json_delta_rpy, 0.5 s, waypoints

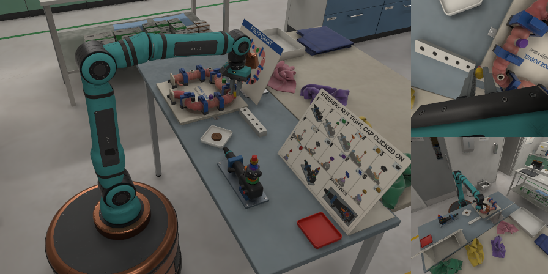R 604 -164 968, 0 -1 -100, -31 95 -1, 17. Base. Camera -420 -1108 1848, 52 58 -63, 74 -67 0

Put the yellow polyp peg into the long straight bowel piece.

{"arm": {"position": {"x": 22.8, "y": 210.9, "z": 13.1}, "rotation": {"roll": 0.5, "pitch": -0.1, "yaw": 0.0}, "grip": 0.00}}
